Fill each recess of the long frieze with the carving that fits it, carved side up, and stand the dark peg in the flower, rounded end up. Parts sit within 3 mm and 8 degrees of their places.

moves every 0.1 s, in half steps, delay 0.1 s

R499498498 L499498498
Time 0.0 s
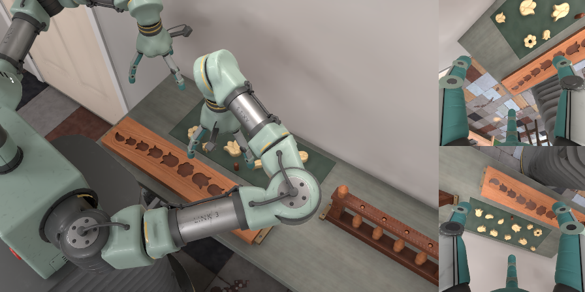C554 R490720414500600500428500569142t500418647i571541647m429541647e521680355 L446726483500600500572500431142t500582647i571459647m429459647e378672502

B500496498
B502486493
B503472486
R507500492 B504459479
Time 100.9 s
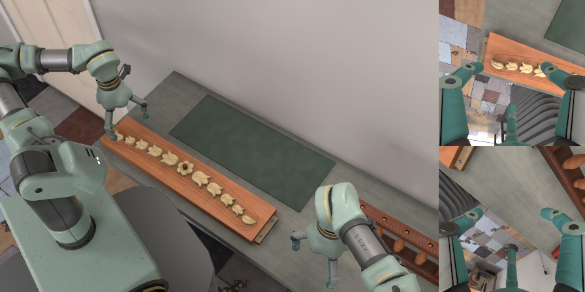C554 R543751356500600500592500460109t500438646i554531647m446531647e554674289 L416751463500600500598500520109t500563647i554469647m446469647e346690457

hold
hold
hold
hold
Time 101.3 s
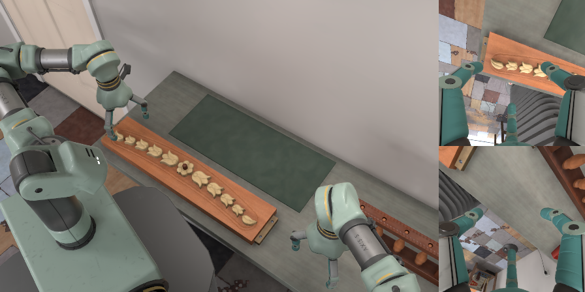C554 R543751356500600500592500460109t500438646i554531647m446531647e554674289 L416751463500600500598500520109t500563647i554469647m446469647e346690457

hold
hold
hold
hold
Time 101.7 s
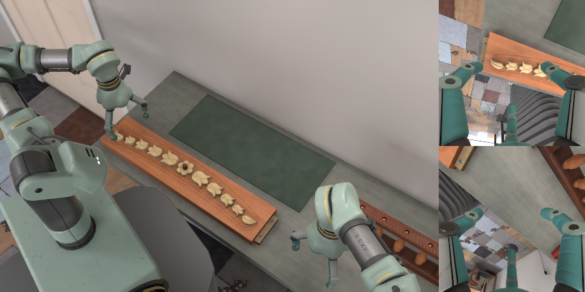C554 R543751356500600500592500460109t500438646i554531647m446531647e554674289 L416751463500600500598500520109t500563647i554469647m446469647e346690457

done
